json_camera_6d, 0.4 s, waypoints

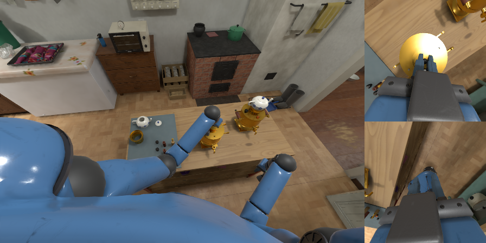R 440 287 743, 5 51 86, 70 60 -40, 32. L 199 12 832, 26 23 94, 80 49 -34, 12. Base. Head 14 56. Camera 945, 0 -56 -83
{"right": {"position": [0.440, 0.287, 0.743], "rotation": [0.715, -0.618, 0.326, 0.697, 0.597, -0.396], "gripper": 0.032}, "left": {"position": [0.199, 0.012, 0.832], "rotation": [0.542, -0.839, 0.055, 0.800, 0.495, -0.338], "gripper": 0.012}, "base": [0.000, 0.000, 0.000], "head": [0.251, 0.971]}

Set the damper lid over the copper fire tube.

{"right": {"position": [0.440, 0.287, 0.743], "rotation": [0.715, -0.618, 0.326, 0.697, 0.597, -0.396], "gripper": 0.032}, "left": {"position": [0.197, 0.011, 0.828], "rotation": [0.542, -0.838, 0.058, 0.800, 0.495, -0.339], "gripper": 0.024}, "base": [0.000, 0.000, 0.000], "head": [0.250, 0.971]}
